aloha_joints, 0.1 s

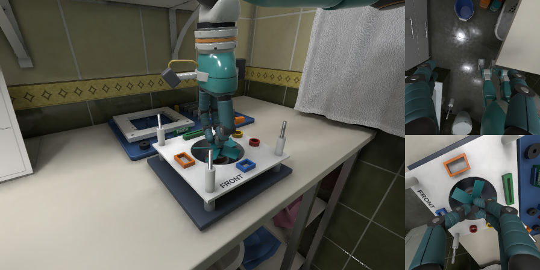R joints 54 84 -37 136 78 -91 92, 356 -303 815, 2 -9 -100, 88 -47 6, 4, tips 0 -10 144, 12 9 144, -12 13 146. L joints 75 82 -27 128 -77 107 -24, 382 269 967, 0 0 -100, 0 -100 0, 126, tips 0 75 145, 12 -74 147, -12 -74 147. Torso joints 407. Base. Head -46 26. Camera 162 -65 967, 63 -64 -44, -72 -70 0
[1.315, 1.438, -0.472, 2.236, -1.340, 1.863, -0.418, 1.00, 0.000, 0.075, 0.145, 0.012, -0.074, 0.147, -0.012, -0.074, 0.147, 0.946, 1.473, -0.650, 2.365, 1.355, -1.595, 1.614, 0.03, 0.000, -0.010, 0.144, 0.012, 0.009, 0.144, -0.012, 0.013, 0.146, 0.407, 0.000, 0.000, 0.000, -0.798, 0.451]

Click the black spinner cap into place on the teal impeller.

[1.316, 1.440, -0.470, 2.237, -1.338, 1.863, -0.417, 1.00, 0.000, 0.075, 0.145, 0.012, -0.074, 0.147, -0.012, -0.074, 0.147, 0.950, 1.480, -0.641, 2.366, 1.372, -1.597, 1.611, 0.00, 0.000, 0.014, 0.130, 0.012, -0.007, 0.137, -0.012, -0.010, 0.135, 0.407, 0.000, 0.000, 0.000, -0.797, 0.451]
